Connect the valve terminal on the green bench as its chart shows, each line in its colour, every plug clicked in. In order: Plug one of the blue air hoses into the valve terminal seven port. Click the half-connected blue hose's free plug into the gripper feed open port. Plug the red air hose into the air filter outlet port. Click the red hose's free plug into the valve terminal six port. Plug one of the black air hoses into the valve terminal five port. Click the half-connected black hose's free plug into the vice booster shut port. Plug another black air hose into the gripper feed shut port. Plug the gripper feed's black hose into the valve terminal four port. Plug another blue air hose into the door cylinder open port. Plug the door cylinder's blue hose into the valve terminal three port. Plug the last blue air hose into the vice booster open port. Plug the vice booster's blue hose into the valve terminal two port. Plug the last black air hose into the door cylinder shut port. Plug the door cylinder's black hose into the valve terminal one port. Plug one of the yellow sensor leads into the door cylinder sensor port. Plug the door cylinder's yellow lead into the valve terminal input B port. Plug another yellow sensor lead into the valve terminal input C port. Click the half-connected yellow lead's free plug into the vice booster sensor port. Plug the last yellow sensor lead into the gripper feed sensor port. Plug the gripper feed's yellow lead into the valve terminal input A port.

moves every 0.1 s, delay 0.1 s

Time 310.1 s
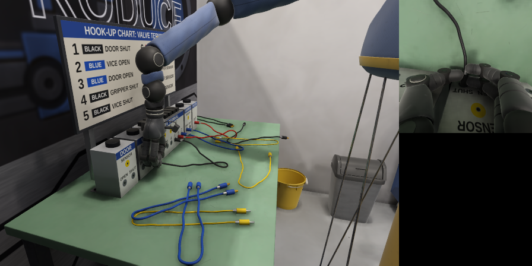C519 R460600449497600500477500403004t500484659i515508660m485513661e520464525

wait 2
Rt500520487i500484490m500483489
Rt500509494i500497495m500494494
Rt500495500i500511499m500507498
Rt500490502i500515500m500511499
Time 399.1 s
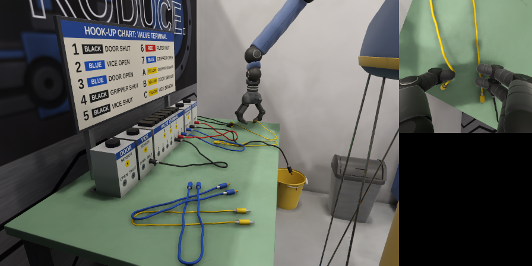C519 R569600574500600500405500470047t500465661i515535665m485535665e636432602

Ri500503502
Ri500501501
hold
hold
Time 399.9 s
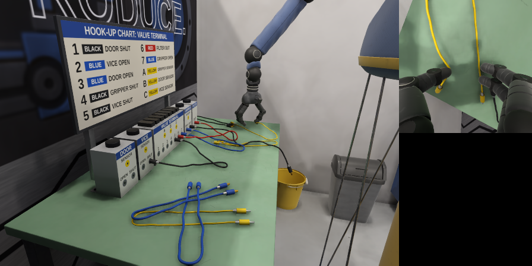C519 R569600574500600500405500470060t500458668i515541670m485541669e636431602

hold
hold
R498498499t500495507i500506508m500506509
R495498498t500486508i500511507m500514509
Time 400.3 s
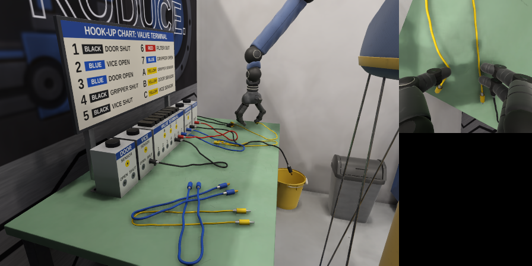C519 R569600574500600500405500470061t500458669i515541670m485541669e636431602

R494498498t500478507i500518506m500521507
R494497498t500480502i500519502m500519502
R494497498
R494498498
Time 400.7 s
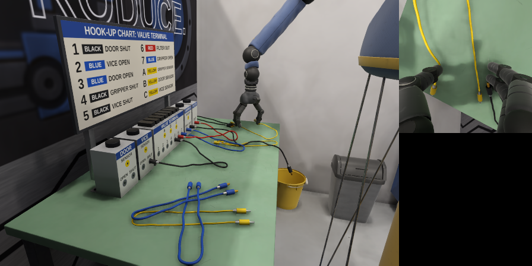C519 R566600574500600500405500470099t500438677i515558678m485561678e636433602

R494498498t500498500
R494498498
R494498498
R494498498
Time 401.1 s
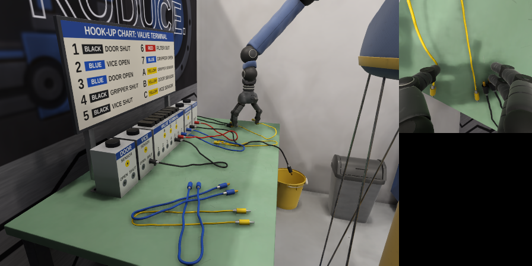C519 R563600573500600500405500470111t500432676i515566678m485566678e635435602

R495498498
R495498498
R494497498
R494497498
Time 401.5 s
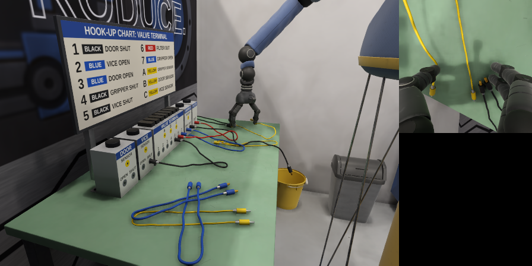C519 R561599573500600500405500470112t500432676i515566678m485566678e634436601

R494498498
R494498498
R496498498
hold
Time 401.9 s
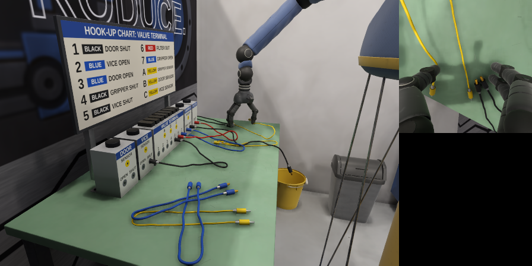C519 R557599572500600500405500470112t500432676i515566678m485566678e633438601

hold
hold
hold
R499499499t500493500i500508500m500507500
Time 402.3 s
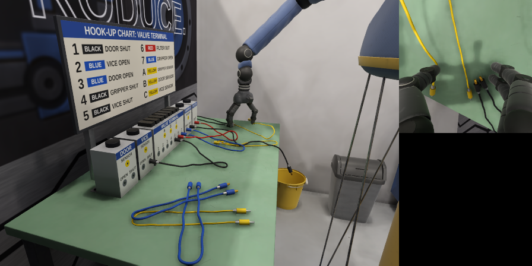C519 R557599572500600500405500470112t500432676i515566678m485566678e633438601

R496499499500500501500t500485500i500516500m500516500
R495499499t500481500i500519500m500518500
R495499499499500501500t500486500m500513500
R496500499t500493500
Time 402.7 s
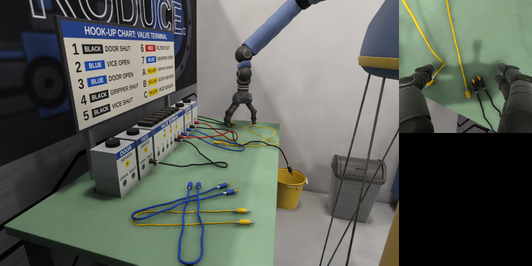C519 R555599572499600500405499470145t500415677i515583678m485583678e632439601

R496499499500500501500m500502500
R495499499t500501500
R495499499500500502500t500501500
R496500499
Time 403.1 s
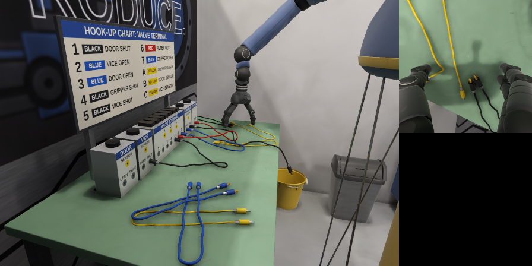C519 R553600572498600499405498470152t500412677i515586678m485587678e632440601

R496499499
R495499499500500501500
R495499499
R496500499500500501500
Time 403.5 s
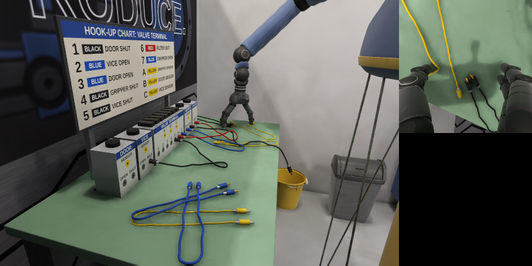C519 R551600572496600499405496470152t500412677i515586678m485587678e631441601

R496500499
R498499499500500501500
R499498498
hold
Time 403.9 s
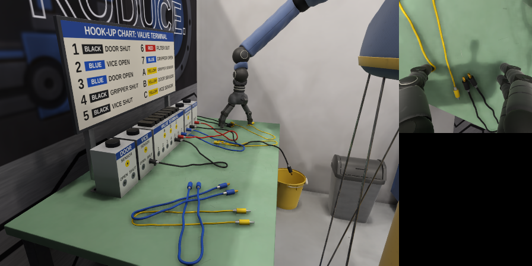C519 R549601573495600499405495470152t500412677i515586678m485587678e631442601

hold
R501501499
R501504499
R501506499
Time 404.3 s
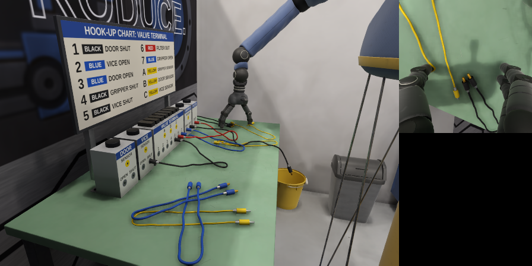C519 R549601572495600499405495470152t500412677i515586678m485587678e630442601

R502505499
R505502500
R508500502
R510500503
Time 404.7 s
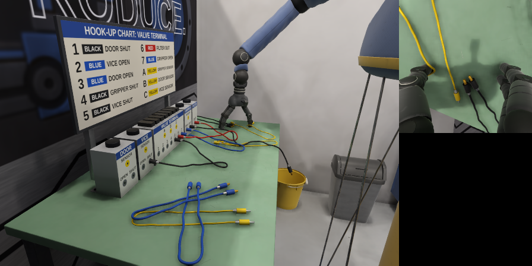C519 R550603572496600499405495470152t500412677i515586678m485587678e630443601

R511500502
R511500502
R511500502
R511500502
